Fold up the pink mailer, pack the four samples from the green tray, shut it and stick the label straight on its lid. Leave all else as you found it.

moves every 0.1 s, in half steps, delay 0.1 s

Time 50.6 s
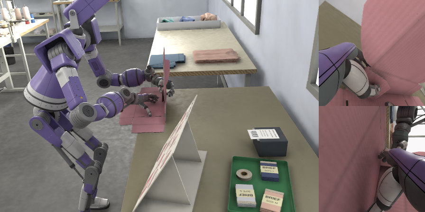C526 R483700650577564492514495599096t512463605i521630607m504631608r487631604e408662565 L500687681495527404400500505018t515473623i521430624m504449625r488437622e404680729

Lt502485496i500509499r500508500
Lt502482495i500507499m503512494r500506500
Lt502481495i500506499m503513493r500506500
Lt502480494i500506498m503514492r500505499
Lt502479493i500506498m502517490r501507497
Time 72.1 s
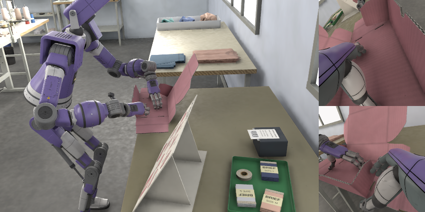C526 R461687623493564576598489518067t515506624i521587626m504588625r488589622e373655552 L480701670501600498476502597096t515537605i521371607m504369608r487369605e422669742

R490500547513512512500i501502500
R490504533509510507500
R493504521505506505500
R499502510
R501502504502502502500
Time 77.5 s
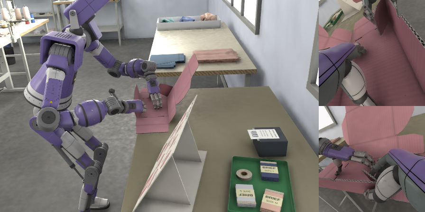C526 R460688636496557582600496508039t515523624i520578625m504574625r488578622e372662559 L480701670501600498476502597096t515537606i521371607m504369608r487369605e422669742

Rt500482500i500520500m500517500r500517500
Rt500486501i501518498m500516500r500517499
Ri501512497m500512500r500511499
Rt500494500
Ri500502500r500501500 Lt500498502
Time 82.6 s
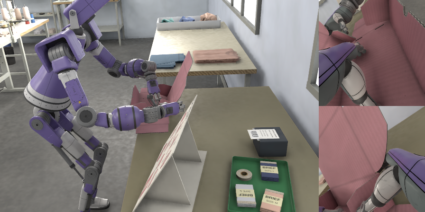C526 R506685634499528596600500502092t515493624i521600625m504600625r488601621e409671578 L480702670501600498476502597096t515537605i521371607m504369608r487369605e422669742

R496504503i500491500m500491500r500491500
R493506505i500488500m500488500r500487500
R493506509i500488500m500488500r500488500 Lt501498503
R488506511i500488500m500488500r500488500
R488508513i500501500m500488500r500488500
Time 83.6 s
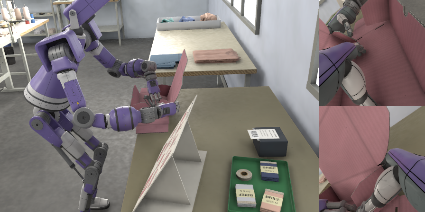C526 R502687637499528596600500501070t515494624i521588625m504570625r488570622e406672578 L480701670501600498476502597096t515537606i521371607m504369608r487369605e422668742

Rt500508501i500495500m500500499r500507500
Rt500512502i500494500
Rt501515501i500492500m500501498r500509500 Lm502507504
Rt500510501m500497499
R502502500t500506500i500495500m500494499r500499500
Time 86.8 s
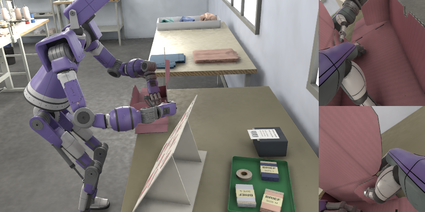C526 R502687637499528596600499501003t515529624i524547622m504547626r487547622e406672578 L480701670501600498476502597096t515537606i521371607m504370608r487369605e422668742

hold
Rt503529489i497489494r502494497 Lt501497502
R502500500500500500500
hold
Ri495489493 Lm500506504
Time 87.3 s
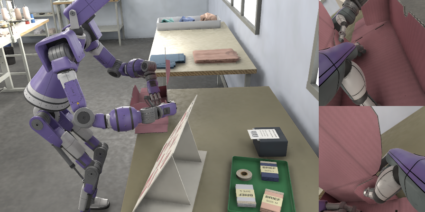C526 R503687637499527596600499502003t516529624i525547622m504547625r487547621e406672578 L480701670501600498476503597096t515537605i521371607m504370608r487369605e422668742

hold
R500500500
hold
Rt503527491i500490495m501487491r502496498
Rt501512497i500495498m501493496r501498499
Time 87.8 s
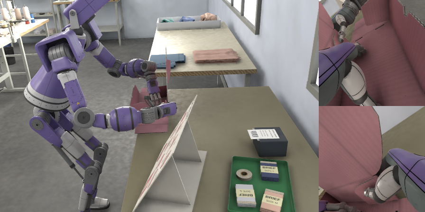C526 R503687637499527596600498502003t515529624i519547622m504547625r487547621e406672578 L480702670501600498476503597096t515537605i521371607m504370608r487369605e422668742

R498504502499500504500t500499500i501500500m499500500r499500500 Lt500497502
Ri501501500m500501500r499501500 Lm499506504
R498504502t500498500i501502500m500501500r500502500
Rt500498500i500502500m500502500r500502500
R500504502t500496499i500504500m500503499r500503499 Lt501498502
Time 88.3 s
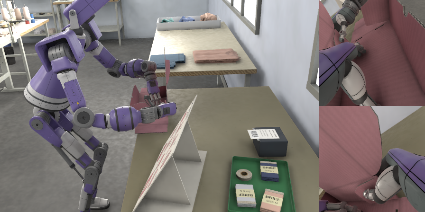C526 R502687637499527596600499502008t515527624i519550622m505549626r487549622e406672578 L480702670501600498476503597096t514537605i521371607m504370608r487369605e422669742

Rt500492500i501515502m500511499r499517501
Rt500487500i501523502m500526498r501528499
Rt500482500i502525503m500530498r500526500
Rt500481499i501522501m500522499r501521499
Rt500486500i501518501m500516501r501514500 Lm500506505
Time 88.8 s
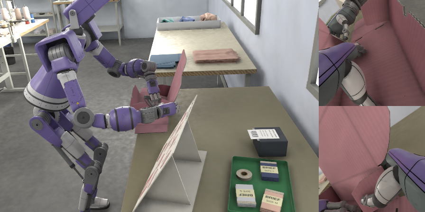C526 R502687637498527596600500502051t515510624i521575625m504577624r487577622e406672578 L480702670501600498477503597096t514537605i521371607m504370608r487369605e422669742

Rt500494500i500513500r501509500
Rt500499501i500507500 Lt502498503
Rt500503501i500501500
R502500498t500505501m500499500 Lm501505504
R503498494500502500500t500510500i500495500m500497499r500495500
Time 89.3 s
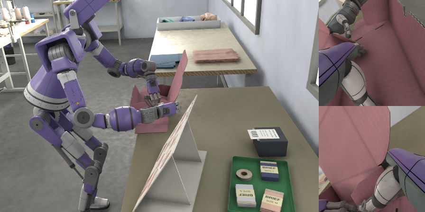C526 R502687637498527596600500502073t515502625i521590625m504588625r488588622e406672578 L480701670501600498477502597096t515537605i521371607m504370608r487369605e422668742

R500494484m500497500 Lt501498502
R498492471498502500500i500496500 Lm500506504
R492490455496500497500t500506500i500496500r500504500
R487490444494496497500t500506500
R481494435489492494500t500497500i501500500r500501500
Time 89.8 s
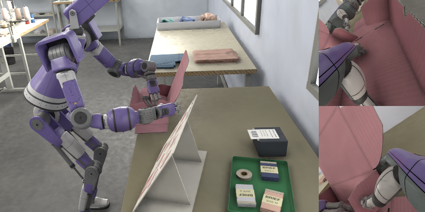C526 R501685629500529596600499501058t515512624i521584625m504585625r488586622e404671575 L480701670501600498476502597096t515537605i521371607m504370608r487369605e422668742

R477498432485488492500t500492500i500504500m500503500r500502500
R474500436481484489500i500505500r500501500
R475500444480482485500i500503500
R474500454481482479500 L493524505503504504500
R471500460481484475500 L491524505
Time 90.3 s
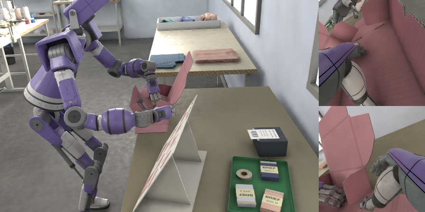C526 R494685613492544589598489514067t515506624i521588625m504588625r488588622e401666566 L480701670501600498477502597096t515537605i521371607m504370608r487369605e422668742

R470498466483486476500 L491524505506506503500
R470498468485486474500 L489524505504506503500
R470498470486484472500 L489524505503506504500m503506505
R470500472486486472500
R470498470486486472500 L491522505503504504500m505507505
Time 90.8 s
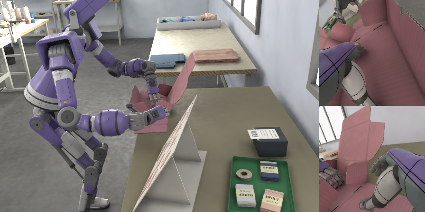C526 R485685603494559580590469530068t515506624i521588625m504588625r488588622e395664562 L479702670501600498480502598096t515537605i521371607m501369608r487369605e422668742

R470498470485486474500 Lt501497502
R470498472485486474500 Lm506507505
R470498472485484474500
R468498469486484472500 Lm507508505
R468500469486486472500e476490487 Lt501498502
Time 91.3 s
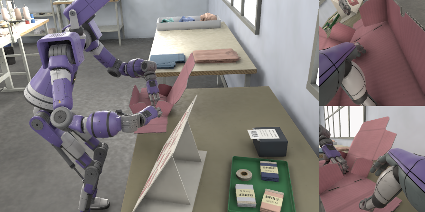C526 R477684595500570571575452547068t515506624i521588625m504588625r488588622e389663560 L479702670501600498480502598096t515536605i521371607m502369608r487369605e422668742

R471500474487488474500
R475498476489488478500 Lm506508505
R480500481492490485500 Lt501498502
R487500488493494489500
hold
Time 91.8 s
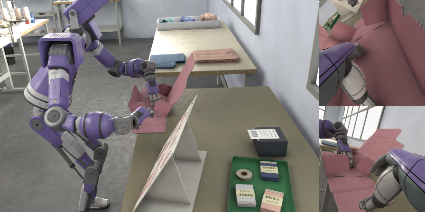C526 R470684589509576564559444559068t515506624i521588625m504588625r488588622e384661557 L479702670501600498480502598096t515537605i521371607m504369608r487369605e422668742

R498500498 Lm505509505
hold
Lt501498502
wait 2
R496504499501500496500
R488508498501500490500
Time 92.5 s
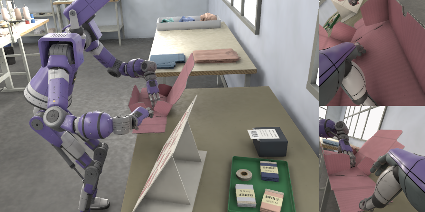C526 R470684588510577563557444560068t515506624i521588625m504588625r488588622e383661557 L479702670501600498480502598096t515537605i521371607m504369608r487369605e422668742

R478514497502500482500
R471520494505500476500
R463528493506500471500 Lm504509505
R461532493506500469500 Lt500498502
R466536499510502469500
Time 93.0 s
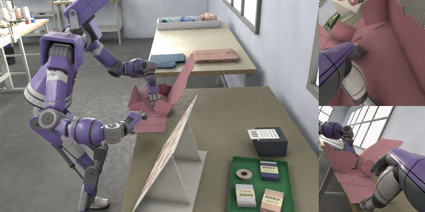C526 R463689587525571566544431557068t515506624i521588625m504588625r488588622e376666562 L479702670501600498480503598096t515537605i521371607m504369608r487369605e422668742

R477538507512502471500
R492536517511500475500 Lm504510505
R502528527508500483500
R511514536505500491500
R515498538503500496500 Lt501498502
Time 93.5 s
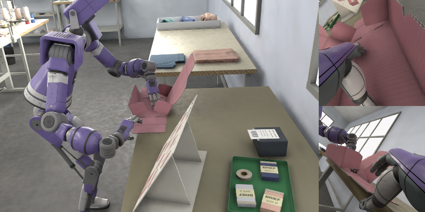C526 R459697591541557571528418549068t515506624i521588625m504588625r488588622e373673573 L479702670501600498480502598096t515537605i521371607m504369608r487369605e422668742

R518478535502498498500
R515462526500496500500
R511444520498494502500e496490483
R510430517498492502500e497486475
R513428524496490503500e508484473
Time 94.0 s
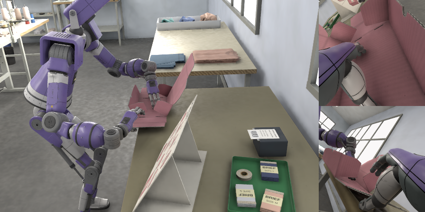C526 R463687598539557573526418551069t516505624i521588625m504588625r488588622e373674574 L479702670501600498480502598096t515537605i521371607m504369608r487369605e422668742

R520430531491488505500
R525432540485486506500t499501500
R530438546481484506500 Lm504510506
R533444555481484506500t499503500
R532450563481484508500
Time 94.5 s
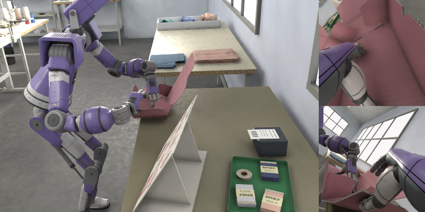C526 R468670608526567569523426563070t515503624i521588625m504588625r488588622e380668565 L479702670501600498480502598096t515537605i521371607m504369608r487369605e422668742

R529458569483488506500
R527466570483490504500t499504500
R523474572485492504500
R520480573487496504500
R516490573490498503500t499503500 Lm504511506
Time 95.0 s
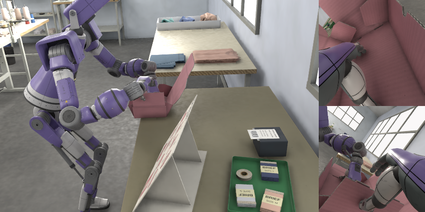C526 R475661626516579559520439576068t515505624i521588625m504588625r488588622e398664562 L479702670501600498480502598096t515537605i521371607m504369608r487369605e422668742

R511500566490498503500
R508510560492498501500
R505518553494500501500
R504524547494500501500
R503526537
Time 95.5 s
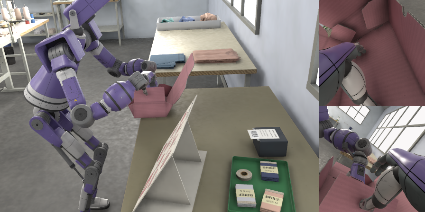C526 R477663642513584552520446582067t515507624i521588625m504588625r488588622e408664567 L479702670501600498480502598096t515537605i521371607m504369608r487369605e422668742

R502524527498500500500
R502520516498500502500t499500501 Lm504511507
hold
R502506502500500500500t499498500
hold
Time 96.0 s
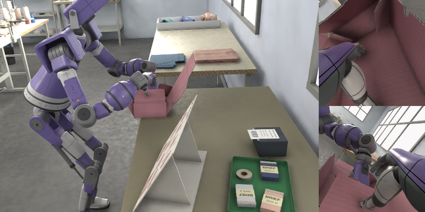C526 R477666647512586550520448583065t515509625i521588625m504588625r488588622e410666570 L479701670501600498480503598096t515537605i521371607m504369608r487369605e422668742

Rt500497500 Lt501497503
Rt500497500
Rt500501500i500498500m500498500r500498500 Lm504511506
Rt501503500i500495500m500495500r500495500
Ri500495500 L494524503
Rt501504500i500495500m500495500r500495500
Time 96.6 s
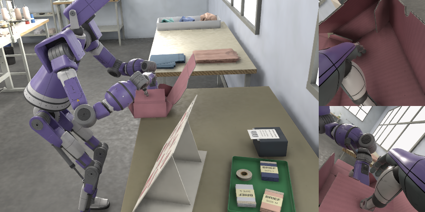C526 R477666647513586550520449583064t514507625i521586625m504586625r488587622e410666570 L479701670501600498480503598096t515537605i521371607m504369608r487369605e422668742

Ri500496500m500496500r500496500 Lm503511505
Rt501504500
Rt501504500
Rt501503500i500498500
Rt501510500i500494500m500497500
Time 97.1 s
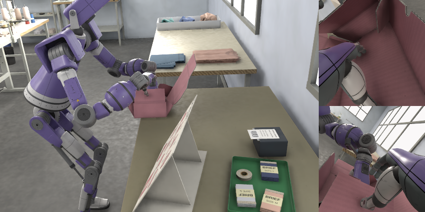C526 R477667647513586550520448583056t514509624i521581625m504581625r488581622e409666570 L479702670501600498480502598096t515537605i521371607m504370608r487369605e422668742

Rt501517498i499491499m500495499
Rt502518498i499492499
Rt501498500i500505500m500502500
Rt500491501
R502496498t500487501 Lt500497503
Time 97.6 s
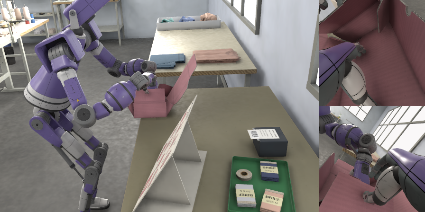C526 R477667647513586550520448583037t515523623i520573625m504577625r488581622e409666570 L479702670501600498480502598096t515537605i521371607m504370608r487369605e423668742

R501492490502500498500t500490500
R499484476504500499500t500493500
R497480459506502499500 L493522505
R496476439508502499500 L493518505
R496480423510502497500t501500500 L493510505m504511507
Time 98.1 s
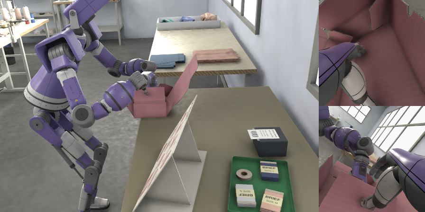C526 R476663642514584552520446582056t514509624i521580625m504580625r488581622e407665567 L479702670501600498481502598096t515537605i521371607m504370608r487369605e423668742

R496488409512502498500t501501500 L493496505
R493496404512504498500t501503500 L496478503m503510506
R493504404508502497500t500504500 L498460502t500499501
R495510402508502499500t500504500 L500446502t500501499m499498499
R495514400506502499500 L500448502t500502498m498492495
